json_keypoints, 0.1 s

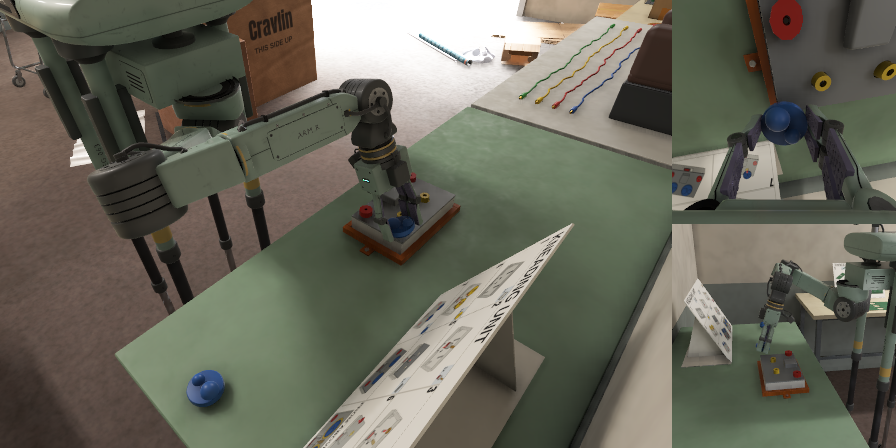R 612 117 88, 30 8 -95, 12 98 12, 53. Base. Camera 943 -399 622, -52 54 -66, 74 67 -3
{"arm": {"points": [576.3, 107.5, 202.5, 607.4, 81.4, 83.8, 616.5, 153.3, 92.8]}, "base": [0.0, 0.0, 0.000]}

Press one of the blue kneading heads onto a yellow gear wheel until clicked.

{"arm": {"points": [569.9, 142.6, 210.6, 608.8, 124.2, 94.0, 598.9, 188.0, 98.6]}, "base": [-0.2, 0.1, 0.000]}
